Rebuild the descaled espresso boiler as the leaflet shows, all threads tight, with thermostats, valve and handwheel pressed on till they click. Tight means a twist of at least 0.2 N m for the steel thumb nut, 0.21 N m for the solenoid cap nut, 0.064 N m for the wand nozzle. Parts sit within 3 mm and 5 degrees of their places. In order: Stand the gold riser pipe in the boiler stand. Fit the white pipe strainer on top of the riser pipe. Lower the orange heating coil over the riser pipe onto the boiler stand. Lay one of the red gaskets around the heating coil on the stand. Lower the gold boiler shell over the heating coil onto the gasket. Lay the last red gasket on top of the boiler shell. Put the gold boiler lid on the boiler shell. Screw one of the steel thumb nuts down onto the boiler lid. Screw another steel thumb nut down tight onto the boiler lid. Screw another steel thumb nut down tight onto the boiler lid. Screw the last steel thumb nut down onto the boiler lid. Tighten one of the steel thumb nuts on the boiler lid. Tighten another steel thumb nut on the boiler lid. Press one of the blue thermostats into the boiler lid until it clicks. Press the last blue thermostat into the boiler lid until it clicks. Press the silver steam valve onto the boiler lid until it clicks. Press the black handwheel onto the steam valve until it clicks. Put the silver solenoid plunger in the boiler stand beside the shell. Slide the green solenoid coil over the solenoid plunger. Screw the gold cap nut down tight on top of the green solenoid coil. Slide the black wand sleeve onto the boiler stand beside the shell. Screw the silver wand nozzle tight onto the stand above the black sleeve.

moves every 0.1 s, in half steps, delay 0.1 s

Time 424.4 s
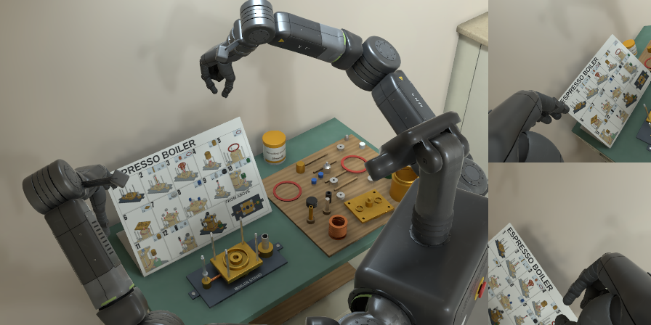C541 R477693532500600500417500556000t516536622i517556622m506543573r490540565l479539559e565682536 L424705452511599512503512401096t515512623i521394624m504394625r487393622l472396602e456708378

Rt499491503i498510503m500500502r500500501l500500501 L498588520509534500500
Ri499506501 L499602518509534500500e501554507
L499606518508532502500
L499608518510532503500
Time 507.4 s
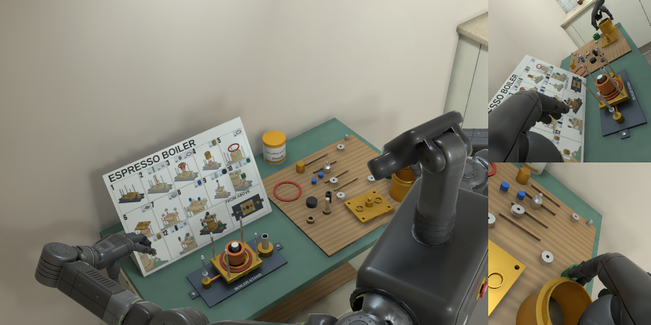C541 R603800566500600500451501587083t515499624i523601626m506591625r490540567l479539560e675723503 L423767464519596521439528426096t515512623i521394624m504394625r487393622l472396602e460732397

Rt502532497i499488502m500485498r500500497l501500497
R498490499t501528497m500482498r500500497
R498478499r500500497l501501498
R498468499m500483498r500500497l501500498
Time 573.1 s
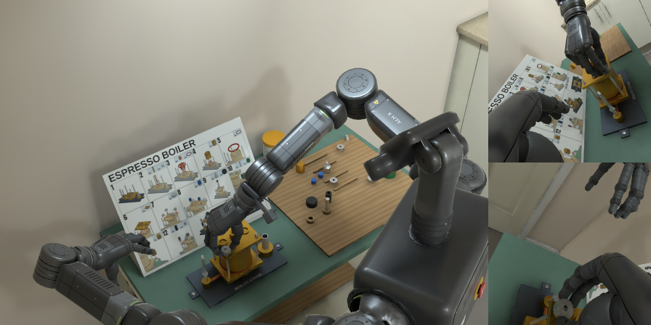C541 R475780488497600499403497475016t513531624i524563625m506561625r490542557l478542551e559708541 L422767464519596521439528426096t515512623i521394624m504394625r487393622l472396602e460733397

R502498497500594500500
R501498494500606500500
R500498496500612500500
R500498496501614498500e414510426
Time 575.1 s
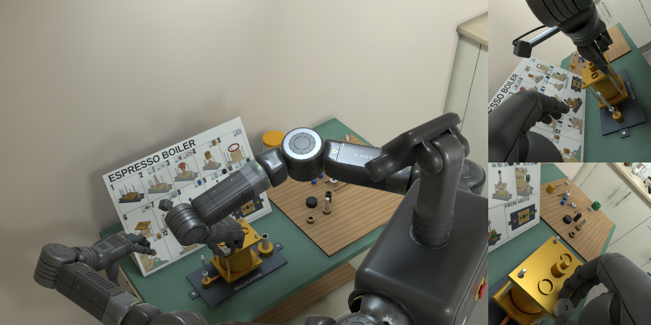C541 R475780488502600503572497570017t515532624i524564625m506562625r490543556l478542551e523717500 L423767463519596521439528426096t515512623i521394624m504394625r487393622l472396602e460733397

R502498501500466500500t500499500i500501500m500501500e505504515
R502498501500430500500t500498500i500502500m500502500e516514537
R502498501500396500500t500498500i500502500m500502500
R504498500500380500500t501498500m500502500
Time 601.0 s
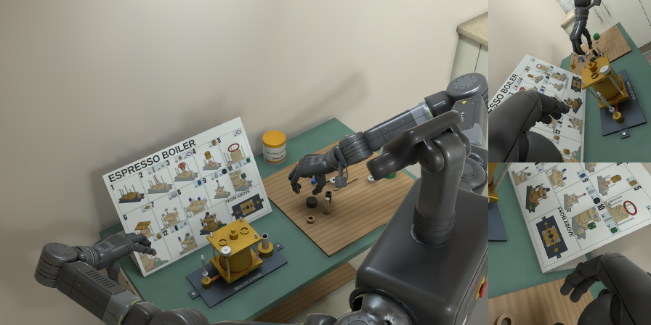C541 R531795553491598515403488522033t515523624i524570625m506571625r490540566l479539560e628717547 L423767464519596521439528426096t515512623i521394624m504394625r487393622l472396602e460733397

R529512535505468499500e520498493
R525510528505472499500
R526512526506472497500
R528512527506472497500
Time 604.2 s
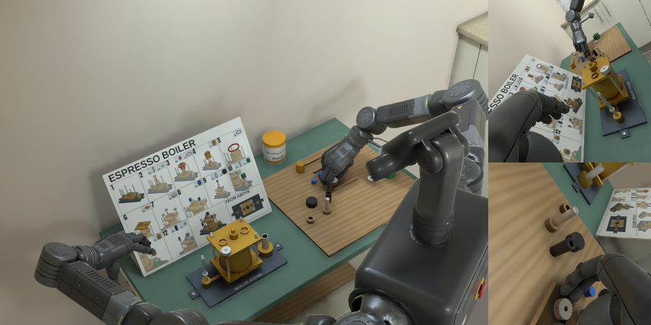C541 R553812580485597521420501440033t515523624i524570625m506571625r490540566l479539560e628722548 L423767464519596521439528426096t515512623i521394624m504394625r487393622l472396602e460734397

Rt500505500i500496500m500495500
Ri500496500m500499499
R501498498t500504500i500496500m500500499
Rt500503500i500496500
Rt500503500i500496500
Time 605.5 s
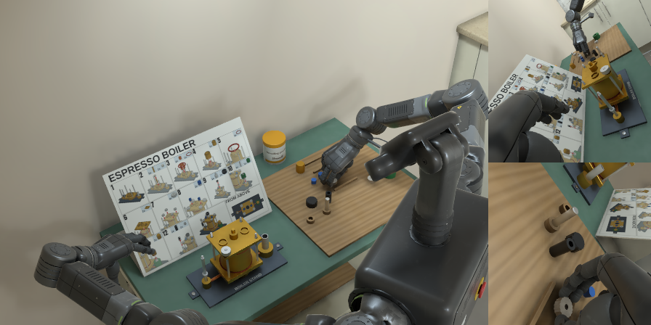C541 R553812580485597521420501440020t515532623i524565625m506568625r490540563l479540557e628722548 L423767464519596521439528426096t515512623i521394624m504394625r487393622l472396602e460734397

R500470496t501506499i499492498m500498500r500500497l500500498
R499478497t502507499l500500498
Rt502508498r500501497l500501498
Rt502509498i499492498m500498499l500501498
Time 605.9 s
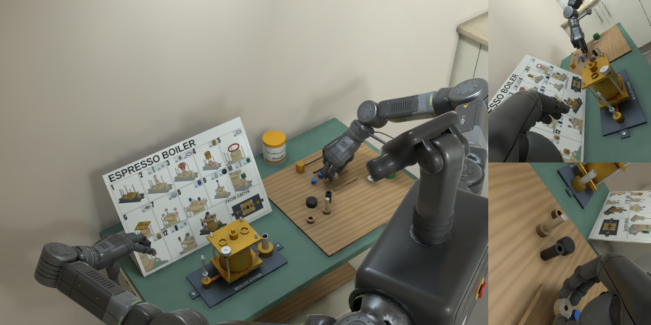C541 R553806580485597521420501440018t514531624i524564626m506565624r491540559l479540554e631721547 L423767464519596521439528426096t515512623i521394624m504394625r487393622l472396602e460734397

hold
Rr499501499l500501499
R495492493500502500500
R483486481
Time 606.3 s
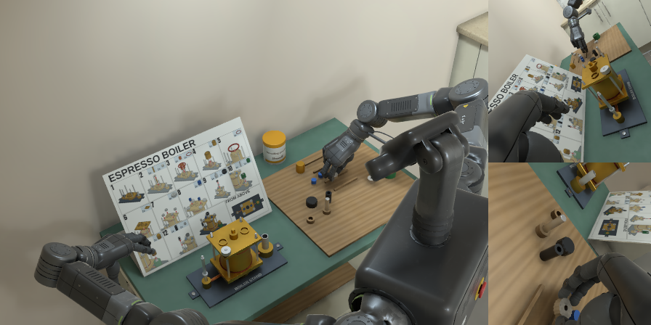C541 R553806580485597521420501440018t514532624i524564626m506564624r490541557l478541552e631721547 L423767464519596521439528426096t515512623i521394624m504394625r487393622l472396602e460734397

R465478464500504500500r500501499l500500499
R447470447500504500500
R435464436502506501500
R428460429502506501500e482484508
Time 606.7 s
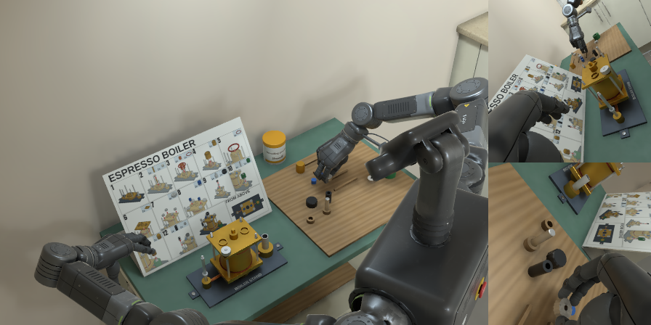C541 R547803574486597521419501442018t514532624i524564626m506564624r490542556l478542551e631720547 L423767464519596521439528426096t515512623i521394624m504394625r487393622l472396602e460734397

R425458425499506502500
R425458425499508502500
R427460426500508500500
R425458425500508500500
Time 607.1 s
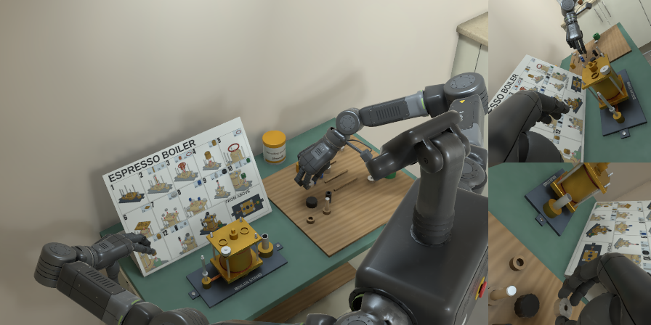C541 R531795560486597522416500446018t514532624i524564626m506564624r490542556l478542551e626717548 L423767464519596521439528426096t515512623i521394624m504394625r487393622l472396602e460733397

R423458424499508502500t503509498i498491498m500499500r500501500
R423458424499508502500e430470513
R426458428499508502500e425464510
R427458426500506500500
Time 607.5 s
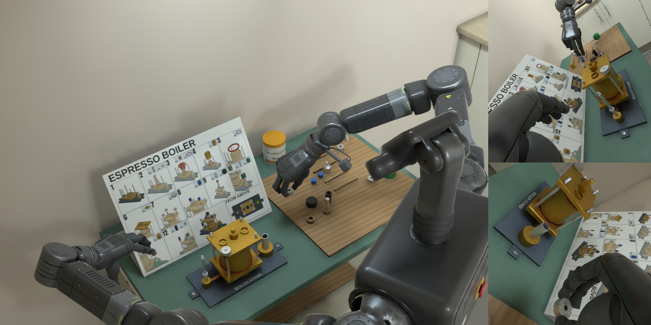C541 R516787545487596523413500450018t515532624i524564626m506564624r490543556l478542551e614713551 L423767464519596521439528426096t515512623i521394624m504394625r487393622l472396602e460733397

R428460424500506500500
R425458425501508503500
R424458427501508503500
R425458425499508502500e407474486
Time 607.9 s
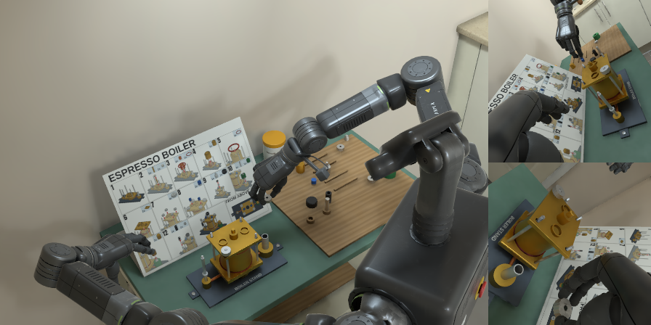C541 R500779530487596524411500454018t515531624i524564626m506564624r490543556l478542551e597706552 L423767464519596521439528426096t515512623i521394624m504394625r487393622l472396602e460733397

R435466433500508500500
R446478446
R465496464500504500500
R487508483499502502500
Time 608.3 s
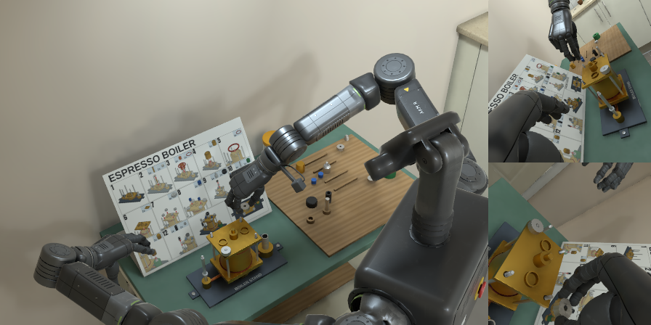C541 R486773517489596525409500458018t515531624i524564626m506564624r490543556l478542551e580702549 L423767464519596521439528426096t515512623i521394624m504394625r487393622l472396602e460733397

R500516496
R503514502
R503510502
hold
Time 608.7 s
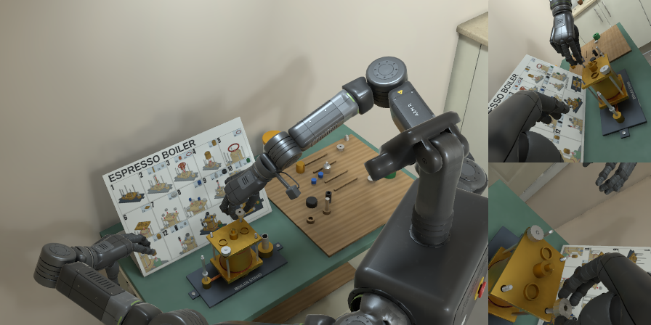C541 R484775515488596524409499459018t515531624i524564626m506564624r490543556l478542551e577704548 L423767464519596521439528426096t515512623i521394624m504394625r487393622l472396602e460733397

hold
R501498498
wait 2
R503498499499500502500
R503500499500500504500
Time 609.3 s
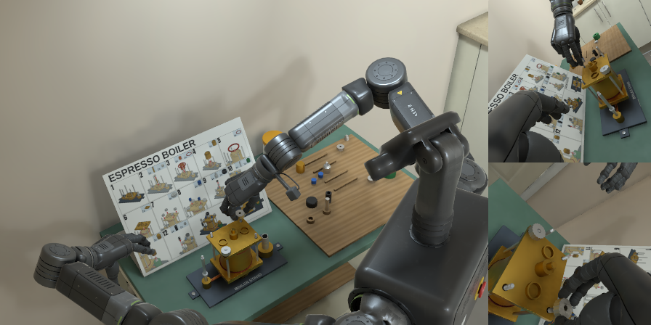C541 R484776515488596524409499459018t515531624i524564626m506564624r490543556l478542551e577705548 L423767464519596521439528426096t515512623i521394624m504394625r487393622l472396602e460733397

R504504500
R503510499
R501514498
R501514498
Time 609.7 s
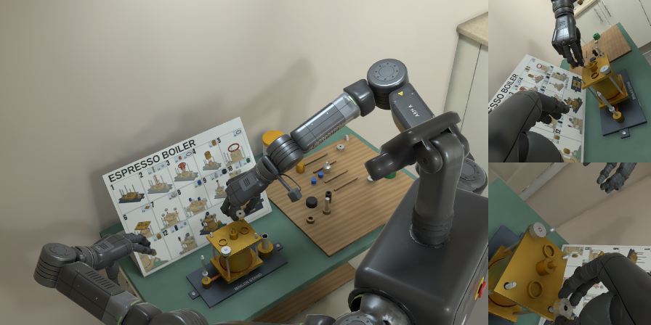C541 R484777515486596524409497459018t515532624i524564626m506564624r490543556l478542551e578706549 L423767464519596521439528426096t515512623i521394624m504394625r487393622l472396602e460733397

R501508498
hold
hold
hold
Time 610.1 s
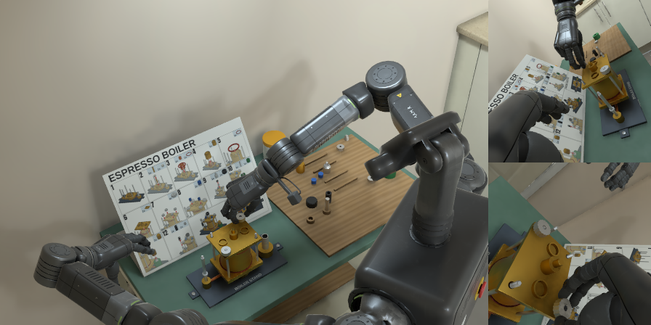C541 R484780515486596524409497459018t515531624i524563626m506564624r490543556l478542551e578707549 L423767464519596521439528426096t515512623i521394624m504394625r487393622l472396602e460733397

hold
R503500499500508500500t502511496i498490496
R501500498500522500500t502516495i498488495m500497499
R500500496501554498500i498487495e473530494
R498500496501588498500t503516495
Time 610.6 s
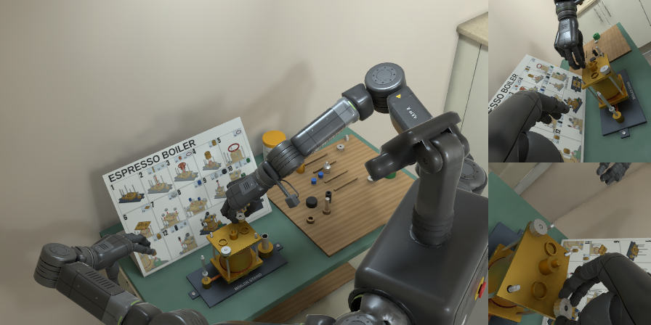C541 R484780515489596525405497469017t514532624i524563625m506564624r490543556l478542551e577708549 L423767464519596521439528426096t515512623i521394624m504394625r487393622l472396602e460733397

R495498497500608500500t504516495
R495498497500614500500e404518459
R495498497502618501500
R496498500503618499500e396506436
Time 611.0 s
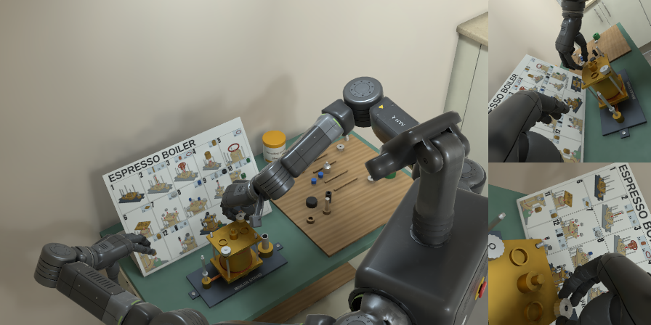C541 R484780515509596525409498542017t513532624i524563625m506564624r490543556l478542551e563714544 L423768464519596521439528426096t515512623i521394624m504394625r487393622l472396602e460733397

R496498500501616498500
R497500501501616498500e416498429
R498500503501616498500e424482427
R498498503501616498500t506516495e432466425
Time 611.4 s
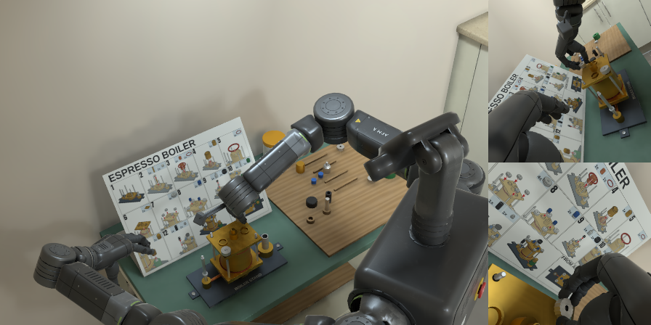C541 R483780514525596510470498595017t513532624i524563625m506564624r490543556l478542551e544716531 L422767464519596521439528426096t515512623i521394624m504394625r487393622l472396602e460733397

R500498504500616500500e439474426
R501498503500610500500e451492436
R502498501500574500500e469500457
R500498500500530500500
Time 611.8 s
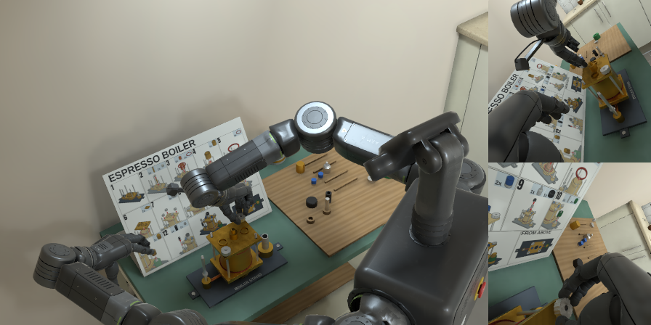C541 R483780515526596490546497589017t514532624i524563625m506564624r490543556l478542551e533711517 L422767464519596521439528426096t515512623i521394624m504394625r487393622l472396602e460733397

R501498498
R501498498497500501500
hold
hold
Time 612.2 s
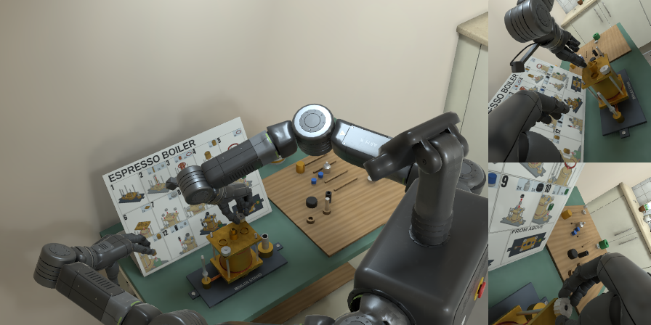C541 R483780515525596488552497586017t514532624i524564625m506564624r490543556l478542551e531711515 L423767464519596521439528426096t515512623i521394624m504394625r487393622l472396602e460733397

R501498498499498502500t503509498i499492498m500498500
R501498498498494503500t500501500i500499500m500499500
R501498498498484508500t500499500i500501500m500501500
R503500499498468512500t500498500i500501500m500502500
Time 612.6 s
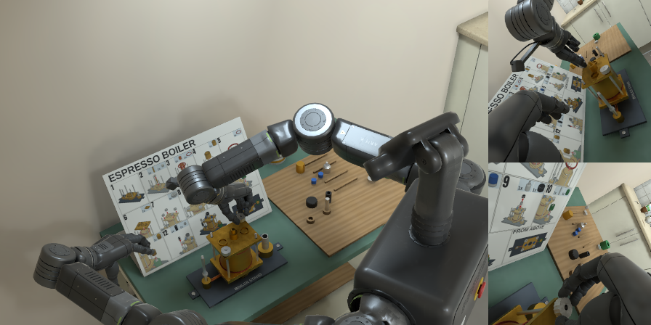C541 R483780515525596489550498587019t514532624i525565626m506565625r490543556l478542551e531711515 L422767464519596521439528426096t515512623i521394624m504394625r487393622l472396602e460733397

R505500499497440521500t500498500i500501500m500502500
R507498499499416527500t500498500i500501500m500502500e558452560
R509496500501400531500t500498500
R510496499504390530500t500498500
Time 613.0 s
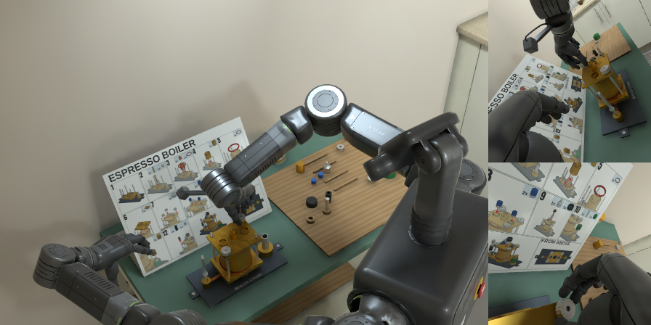C541 R483780515513599497505502600023t514529624i525567626m506568625r490543556l478542551e539705524 L422767464519596521439528426096t515512623i521394624m504394625r487393622l472396602e460733397

R510498499503386523500t500498500m500499500r500499502l500499501e589478569
R507498499501384514500m500498500e592482561
R504498500501382507500i499501499m500499500r500500503l500499501
R504498500501382503500t501499500r500499504l501499505e592492548
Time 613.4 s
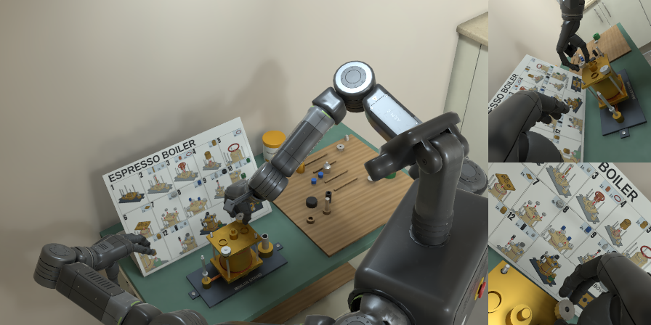C541 R483780515498600502431497572025t514527624i525567626m506567625r490542558l478541552e556699538 L423767464519596521439528426096t515512623i521394624m504394625r487393622l472396602e460733397

R503498502499394502500l501499504
R502496504499414502500m500501500
R501498503500430500500r500500502l500500502e521472500
R502498501500436500500e496448482
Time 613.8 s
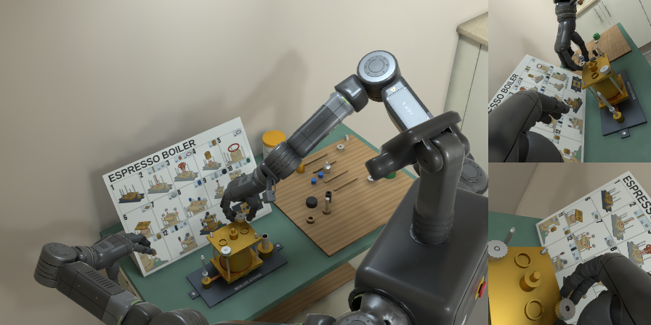C541 R484780515497600501401497511027t515526624i524568625m506567625r490541561l478540556e572697545 L423767464519596521439528426096t515512623i521394624m504394625r487393622l472396602e460733397

R500496500499446502500r500500502l500500502
R499494502499456502500r500500502e498492496
R499496502500462500500l500500502
R502500501500462500500r500500502
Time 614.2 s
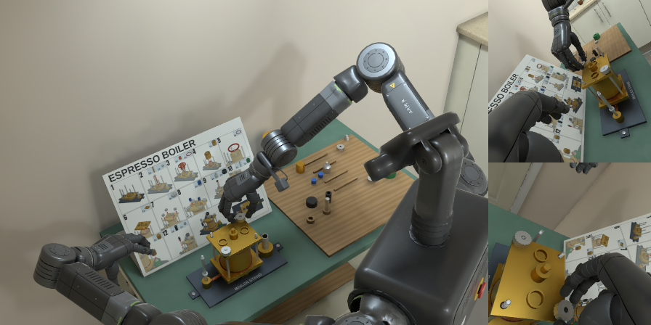C541 R484780515497600499403497475027t515526624i524568625m506567625r490541564l478539558e571690542 L422767464519596521439528426096t515512623i521394624m504394625r487393622l472396602e460733397

R502500501500462500500r500499501l501500501e522584531
R503498499500462500500r500499501
R503498499500448500500l501500501e505592515
R501498498500428500500e488606505
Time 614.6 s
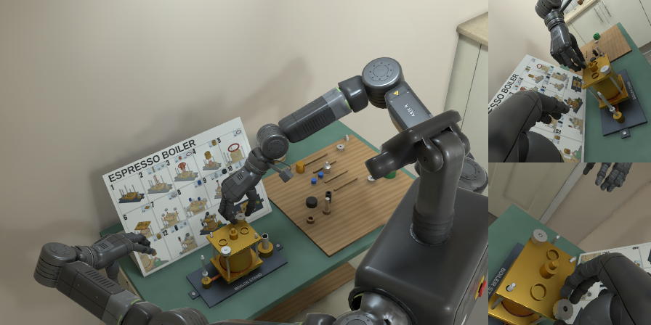C541 R484780515498600498413497450027t515526624i524568625m506567625r490540566l479539559e575704548 L423767464519596521439528426096t515512623i521394624m504394625r487393622l472396602e460733397

R502500501499414502500e466604492
R500496500499400502500
R500498500499388502500
R498496496501382503500
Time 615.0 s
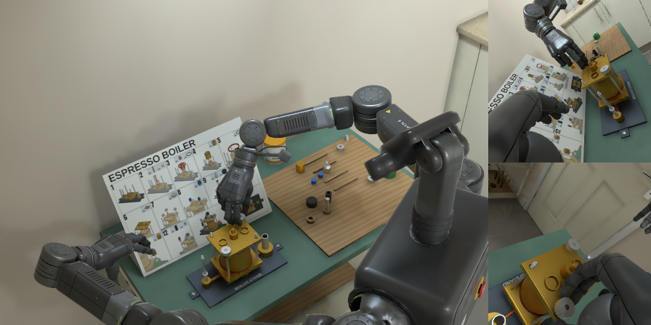C541 R484780516499600497460497408027t515526624i524568625m506568625r490540566l479539560e569722547 L423767464519596521439528426096t515512623i521394624m504394625r487393622l472396602e460733397

R499496495502390501500
R500494496503428499500
R503494499503468499500e462490474
hold
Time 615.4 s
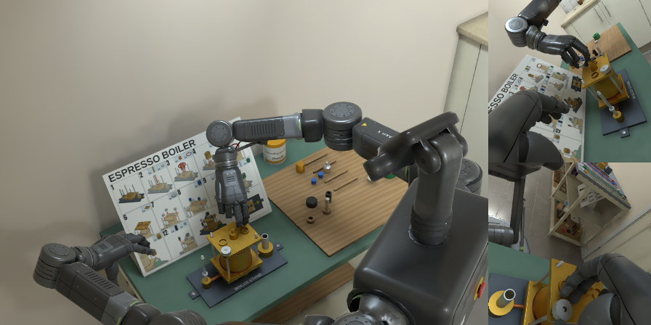C541 R483780515501600496521496402027t515526624i524568625m506567625r490540566l479539560e550726535 L422767464519596521439528426096t515512623i521394624m504394625r487393622l472396602e460733397

hold
hold
hold
R501498498500502500500t500502500i500499500m500498500
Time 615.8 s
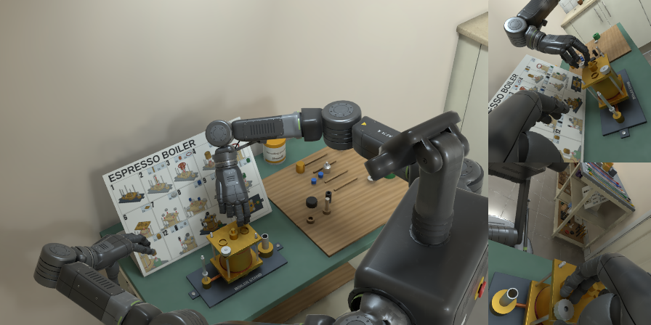C541 R484780515501600497522496403027t515526624i524568625m506567625r490540566l479539560e549724535 L423767464519596521439528426096t515512623i521394624m504394625r487393622l472396602e460733397

Rt500504500i500496500m500496500
R503498499500502500500t500504500
R502498501500504500500t500504500i500496500m500496500
R503498499500510500500t500499500i500496500m500496500
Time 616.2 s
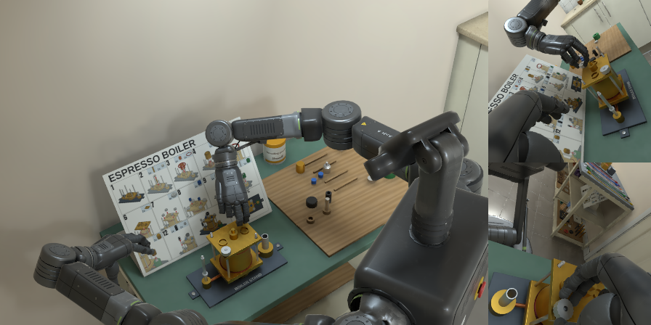C541 R483780515501600496521496402021t515529624i524565625m506564625r490540566l479539560e550724535 L423767464519596521439528426096t515512623i521394624m504394625r487393622l472396602e460733397

R503498499500522500500t500501500i500501500m500501500
R503500499502558501500t501507498i499498499m500498499r500500499l500500499
R503500502502596501500t502515496i499496499m500496498r500500497l500500497e592496557
R506498501500614500500t502518494i499493498m499493497
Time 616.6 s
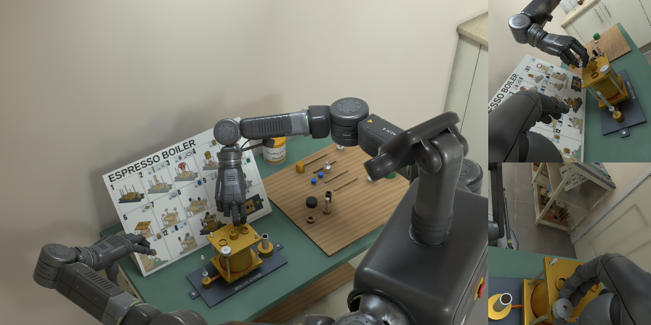C541 R483780515500600498493498400019t514530624i523564625m506563625r490540565l479539559e555725539 L422767464519596521439528426096t515512623i521394624m504394625r487393622l472396602e460733397

R505496498499614502500t502516495r500500497l501500497e598476546
R504496498499598502500t503515496i499491498m500492497r500500497l501500498
R502496497498580503500l501500498e549454519
R500498496499570502500r500500497l500500498
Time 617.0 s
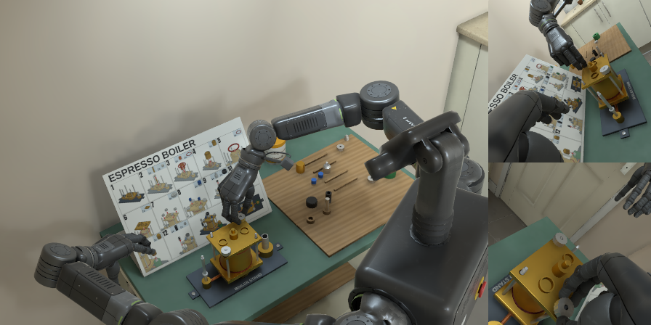C541 R484780516498600498427497431017t513532624i524564625m506563625r490540561l479540556e574721548 L423767464519596521439528426096t515512623i521394624m504394625r487393622l472396602e460733397

R502498497500568500500t504512497i498494498m500495498l500500498
R502498497500564500500t504511497i498495498r500501497l500500498
R502498497500560500500t505513496i498494498l500501498e494454494
R502498497500558500500t505515496i499493498m499494498
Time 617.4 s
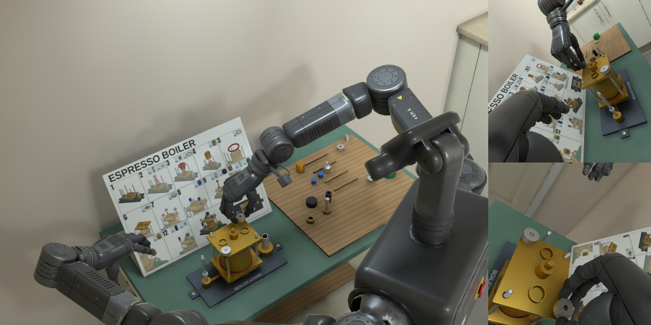C541 R484780515497600499404497471017t514531624i524563625m506562625r491540558l479540553e578710549 L423767464519596521439528426096t515512623i521394624m504394625r487393622l472396602e460733397

R500498496500560500500t505516495i499492498m499493498r499501499l500501499
R500498496500570500500r499501499l500501499
R500498496500580500500
R498498495502590501500r500501499l500501499e445512483
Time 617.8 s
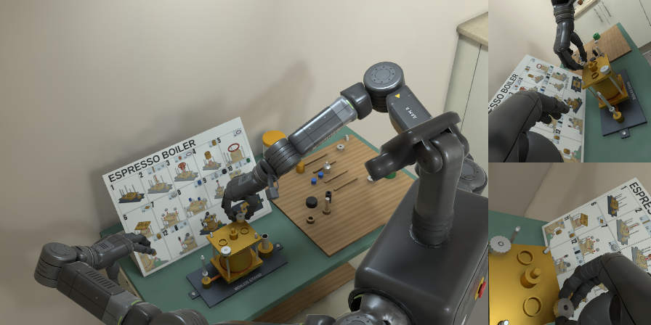C541 R484780515497600500401497516017t514532624i524563625m505562625r490542557l478541552e576708549 L423767464519596521439528426096t515512623i521394624m504394625r487393622l472396602e460733397

R498498496503604499500
R498498496501616498500e403510456
R497498498501622498500e393510441
R497498498503624499500
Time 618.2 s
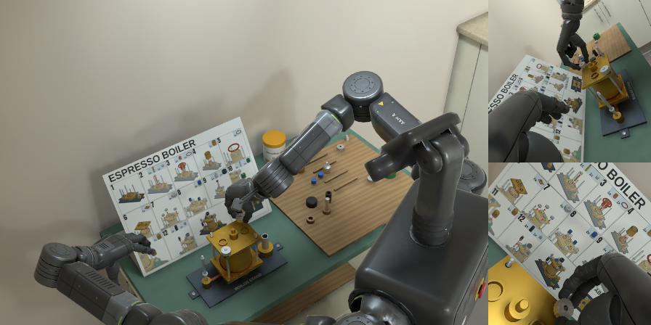C541 R484780515498600502439497579016t514531624i524563625m505562625r490542556l478542551e563710543 L423767464519596521439528426096t515512623i521394624m504394625r487393622l472396602e460734397

R497498498503624499500e407526433
R497498498501624498500e414504428
R498498499501622498500e426492428
R498498499501608498500e443496438
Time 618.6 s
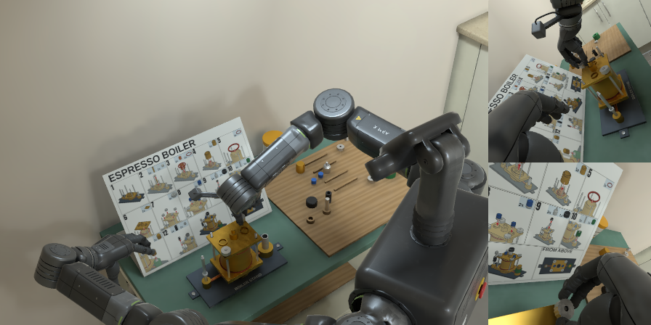C541 R484780515500600503520497598016t513531624i524562625m505562625r490542556l478542551e544713530 L423767464519596521439528426096t515512623i521394624m504394625r487393622l472396602e460733397

R498498499500566500500
R500498500498526499500
hold
Rt507515495i498492497m501493496r500501500
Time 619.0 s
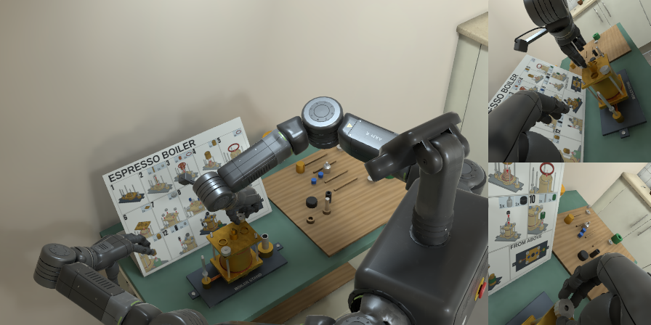C541 R483780515502600503557497582016t513532624i524563625m505562625r490542556l478542551e537712523 L423767464519596521439528426096t515512623i521394624m504394625r487393622l472396602e460733397

Rt506514496i498493497m501494497
R500498500500498500500t503506499i499497499m500497499
Rt499500500i501500500m499500500r500499500
R500496500500488500500t500499500i500501500m499501500
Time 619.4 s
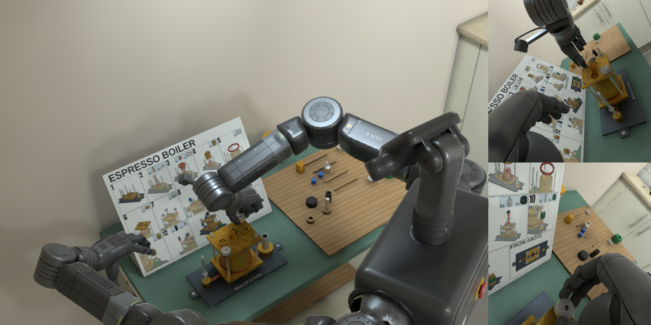C541 R483780515502600503556496583018t513531624i523564625m506563625r490543556l478542551e537712522 L423767464519596521439528426096t515512623i521394624m504394625r487393622l472396602e460733397

R500498500498474499500t500498500i500501500m500502500
R503498499498442499500t500498500i500502500m500502500e519476520
R504498500500408500500t500497500i500503500m500502500
R505496499500388500500i500502500m500501500
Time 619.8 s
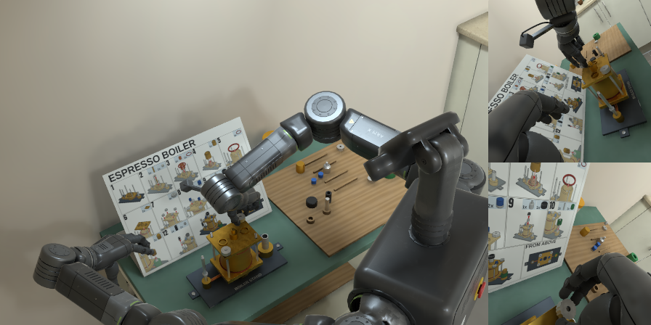C541 R483780515501600503530497595022t513529624i524566625m505566625r490542556l478542551e539710525 L422767464519596521439528426096t515512623i521394624m504394625r487393622l472396602e460733397

R507496499500382500500r500500501l500500501e568466555
R506498501500382500500t501499500m501501500r500500503l500498504
R504498500500382500500t502499500r500499504l500499503
R504502500498382499500r500498507l501498505e593492555 Le498500503
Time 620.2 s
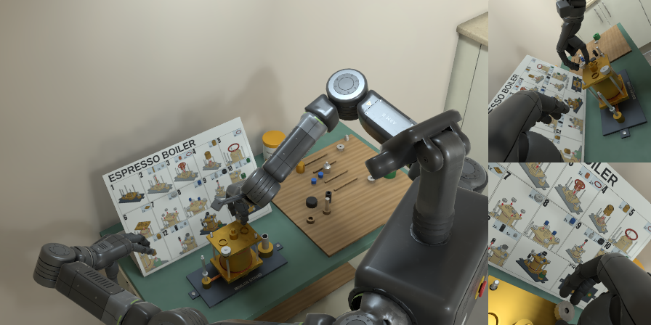C541 R483780515498600503449496586026t513527624i524567625m505567625r490542558l478541553e552703536 L422767464519596521439528426096t515512623i521394624m504394625r487393622l472396602e460732397

R503496502500382500500r500499505l500500503
R503496502499394502500r500500504l500500503e578490533
R503496502499412502500r500500502l500500502
R502498501497424501500r500500502e528474504
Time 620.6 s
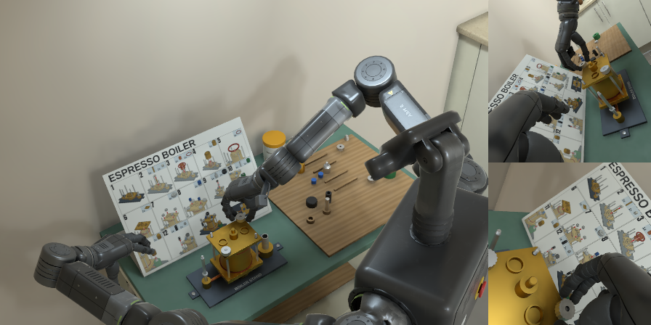C541 R484780515497600501403497525026t515526624i524567625m506567625r490540564l478540557e570701545 L423767464519596521439528426096t515512623i521394624m504394625r487393622l472396602e460733397

R499496502497434501500l501499502e505458491
R499496502499444502500
R499498502502454501500e503502502
R499496502502456501500e513548517
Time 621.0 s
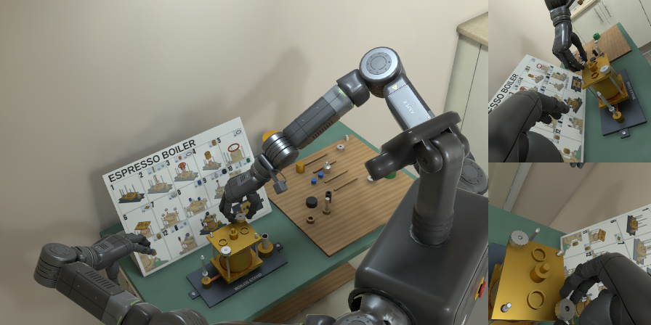C541 R484780515497600499402497481026t515526624i524567625m506567625r490540566l479539559e573694545 L423767464519596521439528426096t515512623i521394624m504394625r487393622l472396602e460733397

R502498501500456500500e518574524
R502498501500454500500e514588520
R503498499500442500500e506600513
R500496500499428502500e488602500
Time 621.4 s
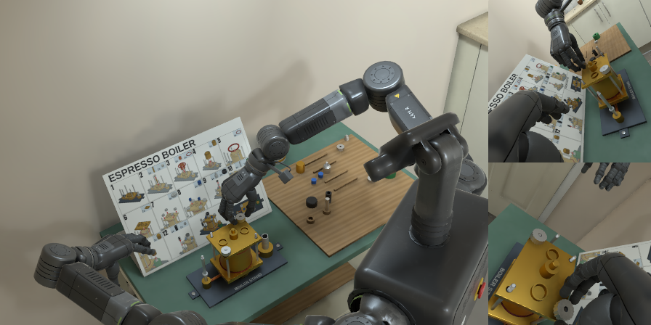C541 R483780515498600499413497451026t515526624i524567625m506567625r490540566l479539560e576707548 L423767464519596521439528426096t515512623i521394624m504394625r487393622l472396602e459734397

R502502501499418502500e467588488
R500500500500404500500
R500498500502388501500
R499496497500380500500
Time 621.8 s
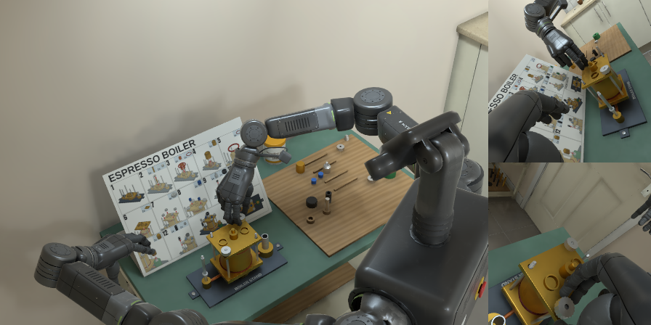C541 R484781516499600497457497410026t515526624i524567625m506567625r490540566l479539560e570724547 L423767464519596521439528426096t515512623i521394624m504394625r487393622l472396602e460733397

R499496497500388500500e385500430
R500496496500428500500
R501494498502470501500
hold
